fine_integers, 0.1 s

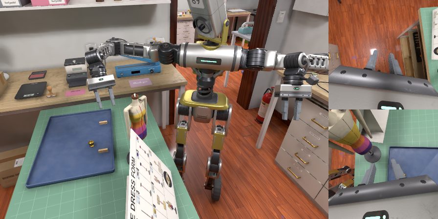R 419 -403 265, 43 35 -83, 66 -75 2, 44. L 369 332 284, 49 8 -87, 17 -99 0, 31. Base. Camera 1099 15 751, -81 -19 -56, -23 97 0
41855,-40334,26472,-26526,-10134,-8138,4405,36877,33171,28376,-29873,-2519,-7879,3115,0,0,0

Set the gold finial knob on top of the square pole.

41778,-43673,22075,-26728,-9045,-8994,4405,36876,33166,28368,-29867,-2518,-7873,3115,0,-3,-4
